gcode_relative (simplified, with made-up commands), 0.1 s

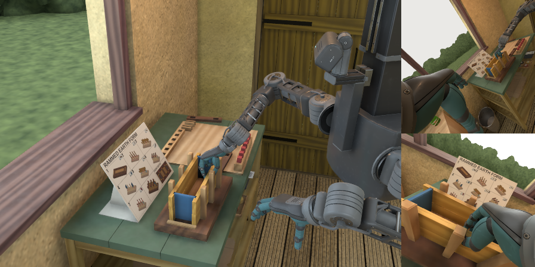R 462 -357 147, 11 16 -98, 84 -54 0, 10, tips 15 32 124, 24 57 125, 5 58 125, -10 43 56. L 470 328 433, 13 -23 -96, -48 84 -26, 96, tips 15 12 123, 21 -106 124, 4 -106 125, -13 -107 122. Base. Camera 848 1048 1104, -22 -86 -46, -97 24 0

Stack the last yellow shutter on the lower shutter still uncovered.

T1 G91 G1 X0.0 Y0.0 Z0.0 A0.0 B0.0 C0.0 S0.0
T1 M100 (thumb) -1.0 -8.6 2.5
T1 M100 (index) 1.0 5.6 1.6
T1 M100 (middle) 0.0 4.1 1.1
